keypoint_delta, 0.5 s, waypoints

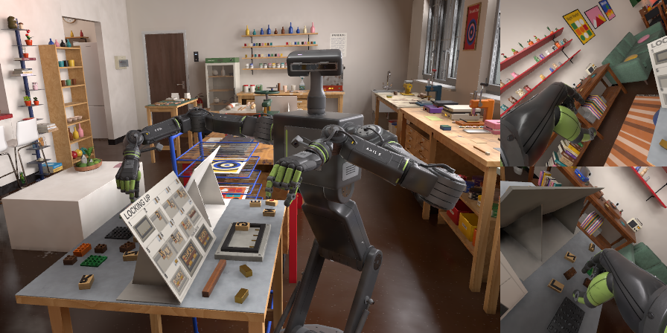R -439 485 1390, 1 100 -4, 1 -4 -100, 24, tips 15 20 124, 15 74 125, 6 43 74, -10 40 66, -22 39 59. L 62 335 927, -37 87 -32, 66 49 57, 37, tips 15 -11 124, 15 -82 126, 6 -43 74, -10 -40 66, -21 -39 59. Base. Camera 657, -1 26 96, 100 2 0

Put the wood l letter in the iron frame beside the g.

R509598500499500497498501506t500500500i500499500m500500500r500500501l500500501 L500500500497498497503503502t500500500i500499500m500500499r500499499l500500500 B500500500
